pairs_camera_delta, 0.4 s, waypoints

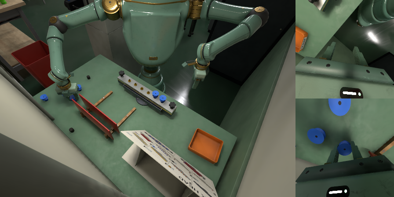R -474 0 937, -3 59 81, 99 -7 9, 36. L 266 -92 842, -2 58 81, 13 -80 58, 56. Base. Camera 1657, 2 -58 -81

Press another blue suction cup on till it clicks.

R: position x=+61 y=-27 z=-35 rotation rx=+0.1 ry=+0.1 rz=+0.0 grip=-10 | L: position x=+0 y=+0 z=+0 | base forward=+0 left=+0 turn_left=+0.0
